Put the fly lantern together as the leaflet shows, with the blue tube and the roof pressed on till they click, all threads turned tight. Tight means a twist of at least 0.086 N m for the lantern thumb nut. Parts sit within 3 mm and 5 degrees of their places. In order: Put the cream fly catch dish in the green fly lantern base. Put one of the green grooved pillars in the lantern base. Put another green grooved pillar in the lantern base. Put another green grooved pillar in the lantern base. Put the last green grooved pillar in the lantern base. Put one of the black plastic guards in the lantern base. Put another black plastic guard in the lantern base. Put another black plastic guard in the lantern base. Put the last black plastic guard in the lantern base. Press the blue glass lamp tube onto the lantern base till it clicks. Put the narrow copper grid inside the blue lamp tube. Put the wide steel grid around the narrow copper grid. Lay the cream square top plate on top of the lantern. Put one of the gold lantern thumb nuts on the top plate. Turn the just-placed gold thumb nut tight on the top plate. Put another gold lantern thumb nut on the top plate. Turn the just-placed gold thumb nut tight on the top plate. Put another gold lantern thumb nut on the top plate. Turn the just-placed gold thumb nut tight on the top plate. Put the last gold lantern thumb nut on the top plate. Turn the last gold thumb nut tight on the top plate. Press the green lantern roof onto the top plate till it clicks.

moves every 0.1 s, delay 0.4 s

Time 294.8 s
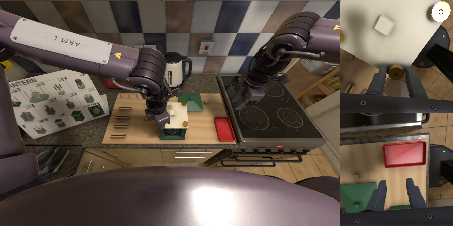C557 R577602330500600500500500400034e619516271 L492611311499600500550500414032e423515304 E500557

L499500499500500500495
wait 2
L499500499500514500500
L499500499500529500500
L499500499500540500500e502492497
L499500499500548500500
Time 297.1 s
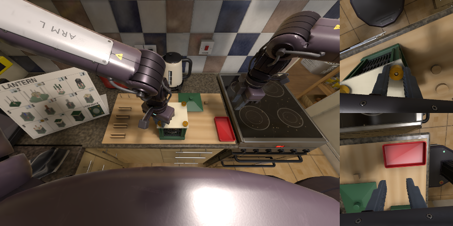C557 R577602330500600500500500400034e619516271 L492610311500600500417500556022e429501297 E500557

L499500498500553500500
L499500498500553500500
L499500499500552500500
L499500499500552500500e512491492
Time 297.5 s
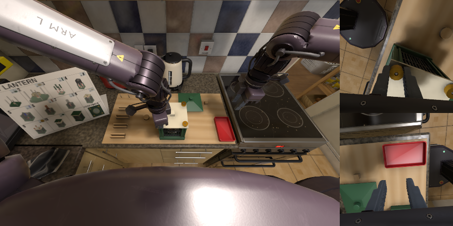C557 R577602330500600500500500400034e619517271 L492611311500600500483500598022e432496293 E500557

L499500498500553500500
L499500498500551500512
L499500498500543500500
L499500498500531500500
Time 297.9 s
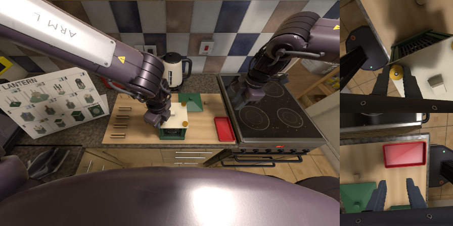C557 R577602330500600500500500400034e619517271 L492611311500600500559500581022e436492290 E500557

L499500499500506500500
L499499500500479500500e499502503
L499499500501461500500
L498499499501452500500
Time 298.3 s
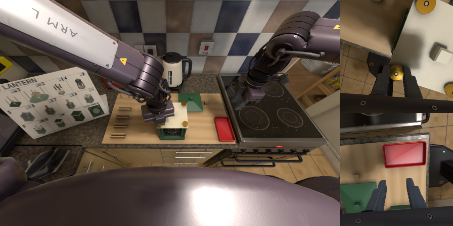C557 R577602330500600500500500400034e619516271 L492611311500600500598500519028e440488286 E500557

L498500498500448500500
L499500499500447500500
L499499499500447500500e492510509
L499499499500448500500
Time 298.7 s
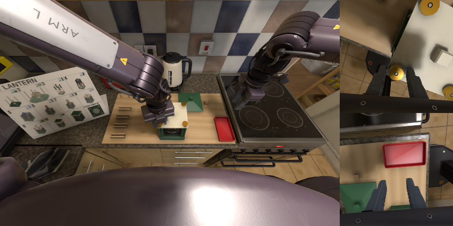C557 R577602330500600500500500400034e619516271 L492611311500600500592500539034e440489287 E500557

L500500499501448500500
L499500499501447500500e493510508
L498499499500447499500
L499499499500448499500
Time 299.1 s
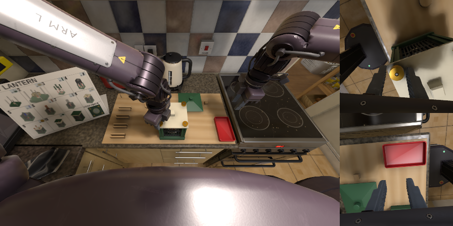C557 R577602330500600500500500400034e619516271 L492611311499600500536500593034e435493291 E500557

L499500499500448500500e496510508
L499500499500447500500
L499500498500447500500
L499500498500448500500e497510507
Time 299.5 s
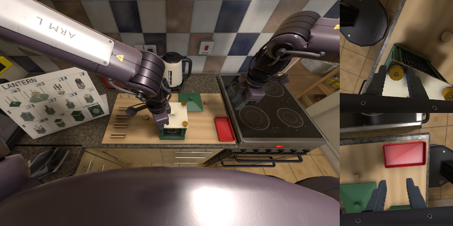C557 R577602330500600500500500400034e619516271 L492610311500600500457500590034e431498294 E500557

L499499499500448500500
L499499499500447500500
L499500498500447500500e497511506
L499500499500447500500
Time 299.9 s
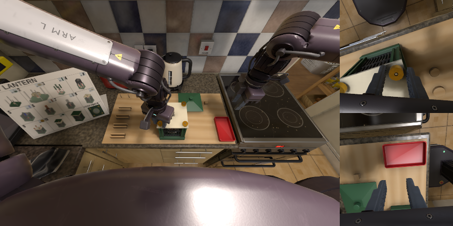C557 R577602330500600500500500400034e619516271 L492611311500600500405500532034e428503298 E500557

L499499499500447500500
L499499499500448500500e498509505
L499500499500448500500
L499500499500447500500
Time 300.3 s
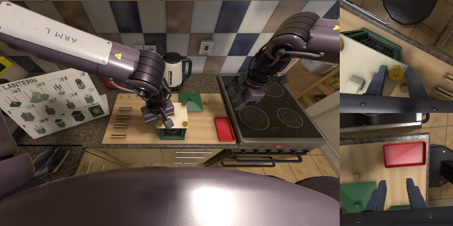C557 R577603330500600500500500400034e619517271 L492611311500600500411500453034e426507300 E500557

L499499499500447500500e498509504
L499499498500449500482
L499500498500457500500
L499500499500467500500
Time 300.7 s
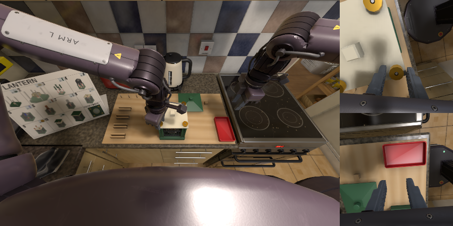C557 R577603330500600500500500400034e619517271 L492611311500600500472500404034e424512302 E500557

L499500499500481500500
hold
hold
hold
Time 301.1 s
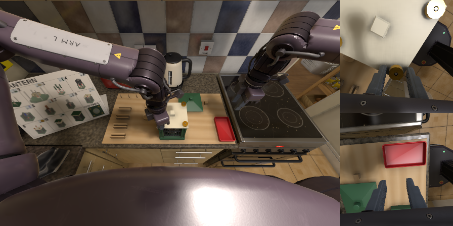C557 R577602330500600500500500400034e619517271 L492611311500600500545500411034e423516304 E500557

hold
L499499499500513500490e502495498
L499499499500528500500
L499499499500540500500
L499499499500548500500e504491497
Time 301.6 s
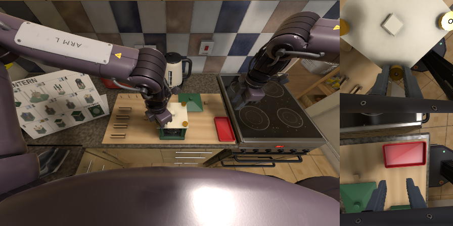C557 R577602330500600500500500400034e619517271 L492611311500600500559500420024e422517305 E500557

L499499499500552500500
L499499499500552500500e504490496
L499499499500552500500
L499499499500552500500
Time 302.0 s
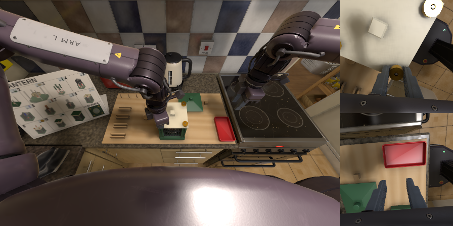C557 R577602330500600500500500400034e619516271 L492611311500600500526500403024e423515304 E500557

L499499499500552500500e505490495
L499499499500552500500
L499499499500552500500e506489495
L499500499500552500500
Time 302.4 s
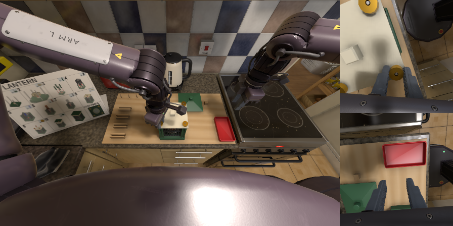C557 R577602330500600500500500400034e619517271 L492611311500600500449500414023e425510302 E500557

L499500499500552500500
L499499499500552500500e507490494
L499499499500553500500
L499499499500553500500
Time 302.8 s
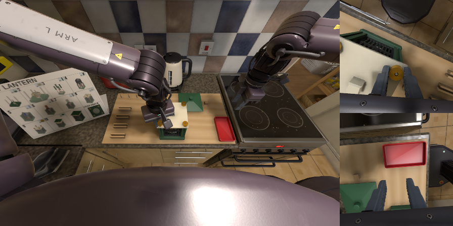C557 R577602330500600500500500400034e619516271 L492611311500600500403500477023e427506300 E500557

L499499499500552500500e508490493
L499499498500552500500
L499499498500552500500
L499499498500552500500e510490493
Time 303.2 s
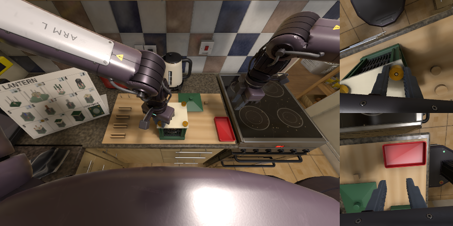C557 R577602330500600500500500400034e619517271 L492611311500600500416500554023e429501297 E500557

L499499498500552500500
L499499499500551500500
L499499498500544500500
L498499499500534500490
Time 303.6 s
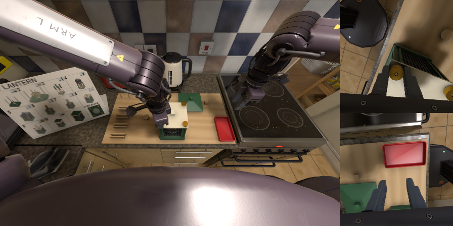C557 R577602330500600500500500400034e619516271 L492611311500600500480500598023e432497294 E500557

L498499499500520500490e506495497
L498499499500507500490
hold
hold
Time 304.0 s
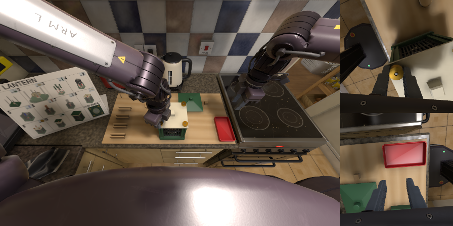C557 R577602330500600500500500400034e619516271 L492611311500600500551500586022e435493291 E500557

hold
hold
L499499499500513500500
L499499499500527500500
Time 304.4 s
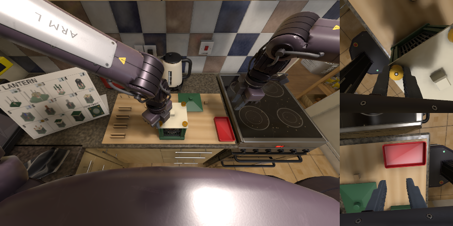C557 R577603330500600500500500400034e619517271 L492611311500600500564500577022e436492290 E500557

L499499499500540500500
L499499498500548500500
L499499498500544500490e512493491
L499500498500534500510
L499500498500519500500
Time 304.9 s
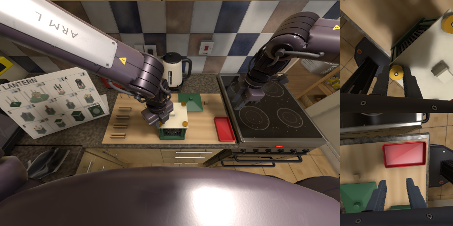C557 R577603330500600500500500400034e619516271 L492611311500600500582500558023e437491289 E500557

hold
L498499500
hold
hold
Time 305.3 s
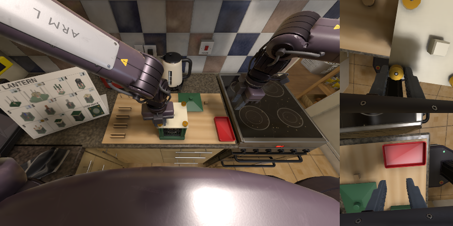C557 R577602330500600500500500400034e619516271 L492611311500600500600500505033e441488286 E500557

hold
hold
hold
L499500498
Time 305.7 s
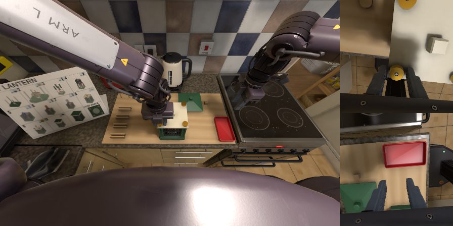C557 R577602330500600500500500400034e619516271 L492611311500600500600500503034e442487285 E500557

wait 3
L499499498500487500500
L499499499500473500500
L499500499501464500500
L498500499501458500500
L499499499500456500500e493507508
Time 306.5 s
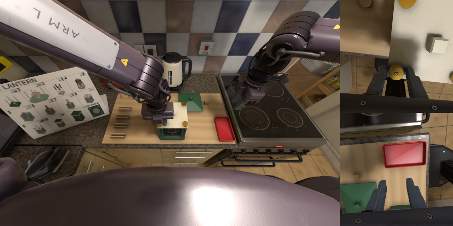C557 R577602330500600500500500400034e619516271 L492611311500600500600500505034e442487285 E500557

L499499499500456499500
L499500498500456500500
L499500498500456500500
L499499499501456500500e494508507
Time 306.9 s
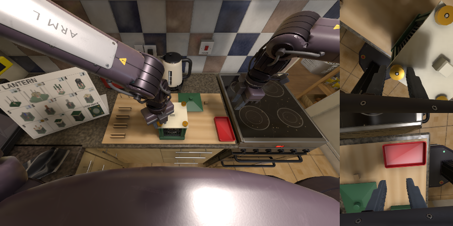C557 R577602330500600500500500400034e619516271 L492611311499600500581500559034e438490288 E500557

L499499499500457500482
L499500499500461500500
L499500499500468500500e497506505
L499499499501482499500
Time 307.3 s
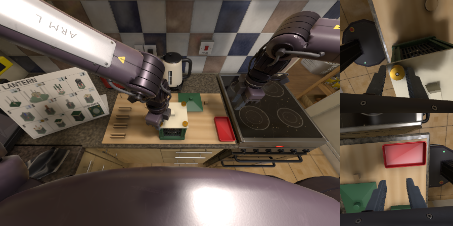C557 R577602330500600500500500400034e619516271 L492611310500600500526500597034e434494292 E500557

hold
L499499498500499500500
hold
hold
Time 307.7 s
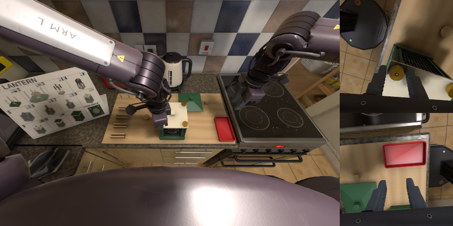C557 R577602330500600500500500400034e619516271 L492611310500600500473500596033e432497294 E500557

hold
L499500498500514500490
L499500498500527500500
L499499498500532500500
L500499498500534500500e508493495
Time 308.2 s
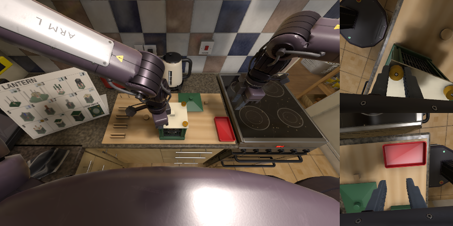C557 R577602330500600500500500400034e619516271 L492611310500600500471500596024e432497294 E500557

L500499498500535500500
L499499498500536500500
L498499498500535500500
L498500498500531500500
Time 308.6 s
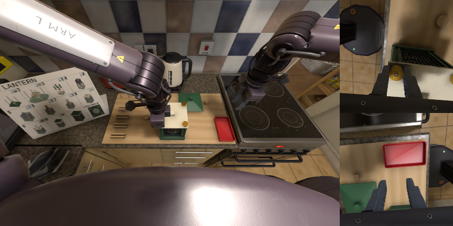C557 R577602330500600500500500400034e619516271 L492611310500600500503500600023e433495293 E500557

L499500498500519500500
hold
hold
L498499498500512500500e505497498
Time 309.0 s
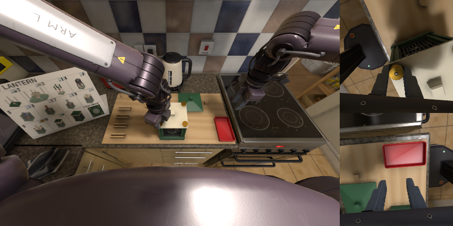C557 R577602330500600500500500400034e619516271 L492611311500600500551500586024e435493290 E500557

L498499498500526500500
L499500498500538500500
L499500498500547500500
L498499499500544500490e511493492
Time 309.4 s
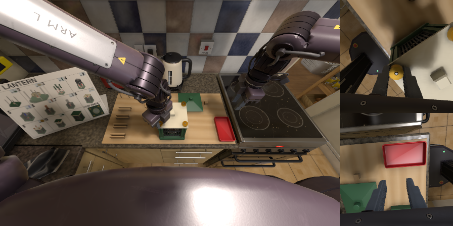C557 R577602330500600500500500400034e619516271 L492611310500600500565500576023e436492290 E500557

L498499499500534500510
L499499499500519500500
hold
hold
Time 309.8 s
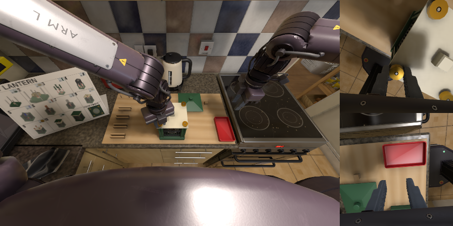C557 R577602330500600500500500400034e619517271 L492611310500600500594500533024e439489287 E500557

hold
hold
hold
hold
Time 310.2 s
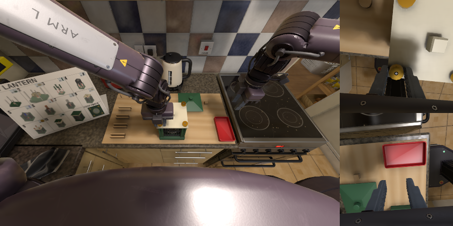C557 R577602330500600500500500400034e619516271 L492611310500600500600500502034e441487285 E500557

R495501502500500500508 L498494499
R490504507 L497489499500498500500
R484509514 L492486501500490500500
R478514521 L485485504500481500500e479501498
R471517527 L476488508500472500500e465510504
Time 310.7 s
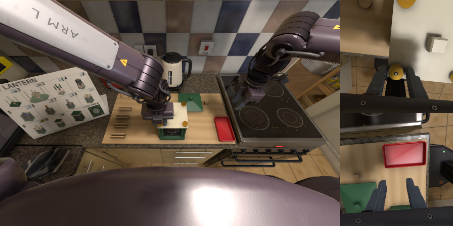C557 R577602331500600500500500400034e619516271 L492611311500600500600500502034e441487285 E500557

R467519531 L468493510500464500500e454522511
R466520533e468511538 L464496511500461500500e452527511
R466521532e468518536 L463497511500461500500e456528507
R467521531 L465498510500461500500e460528503
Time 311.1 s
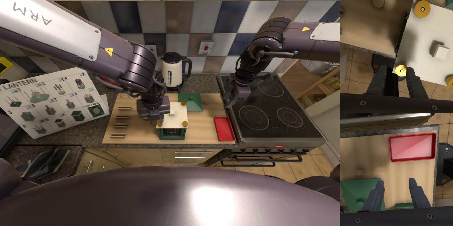C557 R569608339500600499500499400042e613516280 L487605312500600500597500523034e435486283 E500557

R468521531 L465499510500460500500e464528500
R469521531 L465499510500460501500e469524497
R469521530 L465499511500461501500
R474520526 L465499511501461500500
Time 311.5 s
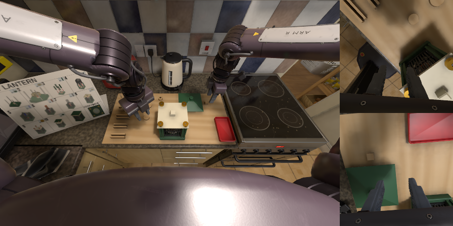C557 R555617353500600499500499400042e600520296 L473603317500600500568500574034e415497285 E500557

R480518520 L465499511501461500500
R489514510 L466498511500461501500
R497510503501499500500 L467498511500461501500e489508492
R502505500 L471498509500465500500e491507492
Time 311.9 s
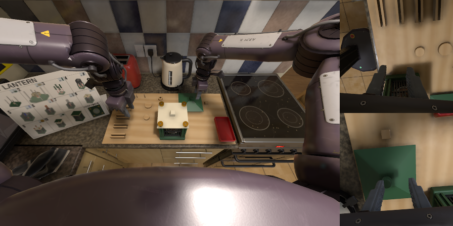C557 R541627367500600499500499400042e582527308 L457603323500600500512500599034e400507283 E500557

R502501499 L476498507500471500500
L484499505500480501500
L490499503500488501500
L496499501
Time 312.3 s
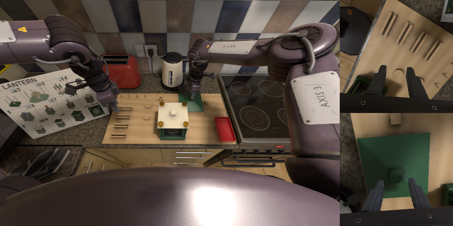C557 R537633372500600499501499400042e573533311 L442602328500600500454500589034e392512277 E500557

L500499499501499500500
hold
hold
hold
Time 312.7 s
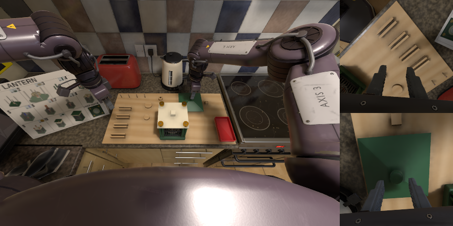C557 R537633372500600500501500400042e573533312 L435602330500600500432500573034e389515275 E500557

hold
R502500499 L502500499
R503500498 L503499499
L503499499
hold
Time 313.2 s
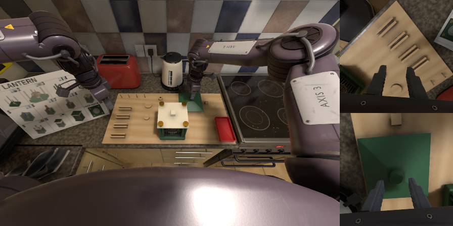C557 R537633372500600500501500400042e573533312 L435602330500600500432500573034e388515274 E500557

hold
R501499499
R501501499500501500500
R502505498
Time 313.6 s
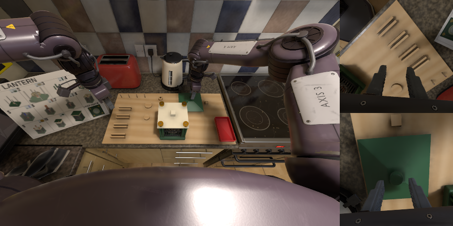C557 R537633372500600500501500400042e573533311 L435602331500600500432500573034e389515275 E500557

R502509498500501500500
R502512498
R501513498500501500500
R501510498
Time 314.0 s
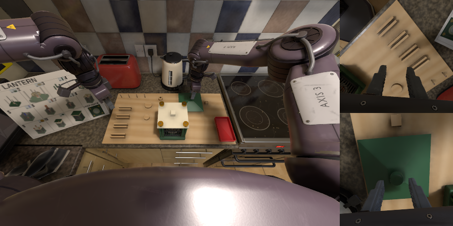C557 R538634372500600500500500400042e573534312 L435602331500600500432500573034e389515275 E500557

R500506498
R500502499
hold
hold
